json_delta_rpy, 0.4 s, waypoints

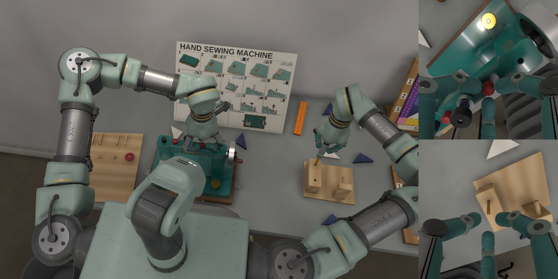R 487 -375 157, 0 0 -100, -82 -57 -1, 22, tips 0 -19 146, 17 10 146, -16 9 146. L 422 0 198, 1 0 -100, -22 -98 0, 20, tips 0 18 132, 16 -9 132, -16 -9 133. Base. Camera -129 -91 1047, 56 7 -83, 14 -99 1

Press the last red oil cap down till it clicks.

{"right": {"position": {"x": 0.2, "y": 0.2, "z": 0.0}, "thumb": {"thumb_x": 0.0, "thumb_y": 0.3, "thumb_z": 0.0}, "index": {"index_x": -0.5, "index_y": -0.2, "index_z": 0.0}, "middle": {"middle_x": 0.7, "middle_y": -0.1, "middle_z": 0.0}}, "left": {"position": {"x": 0.2, "y": 0.8, "z": 8.4}, "rotation": {"roll": -0.3, "pitch": 0.3, "yaw": 0.0}, "grip": 0.05, "thumb": {"thumb_x": 0.0, "thumb_y": -6.9, "thumb_z": 0.0}, "index": {"index_x": -6.2, "index_y": 3.1, "index_z": 0.1}, "middle": {"middle_x": 7.2, "middle_y": 3.2, "middle_z": 0.1}}, "base": {"forward": 0.1, "left": 0.0, "turn_left": 0.0}}
